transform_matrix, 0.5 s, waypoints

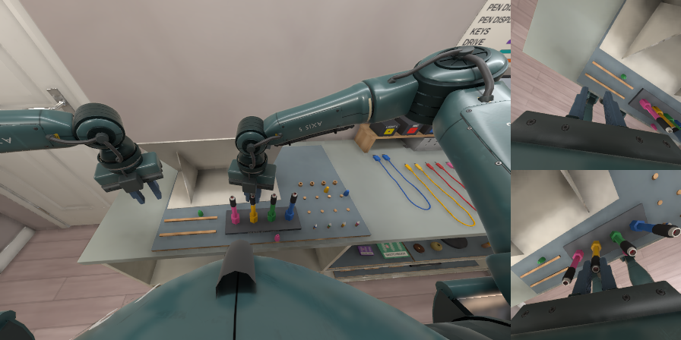R 395 -21 153, 0 0 -100, -27 -96 0, 16. L 391 247 193, 3 5 -100, 33 -94 -4, 29. Base. Head -4 46. Camera 110 -6 556, 70 -5 -71, -8 -100 0
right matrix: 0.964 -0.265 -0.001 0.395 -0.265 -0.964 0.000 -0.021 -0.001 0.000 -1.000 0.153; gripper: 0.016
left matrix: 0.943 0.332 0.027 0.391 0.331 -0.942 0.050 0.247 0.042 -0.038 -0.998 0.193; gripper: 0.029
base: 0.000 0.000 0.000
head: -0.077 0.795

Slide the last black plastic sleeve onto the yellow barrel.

right matrix: 0.964 -0.265 -0.002 0.395 -0.265 -0.964 -0.001 -0.023 -0.002 0.001 -1.000 0.146; gripper: 0.000
head: -0.075 0.795
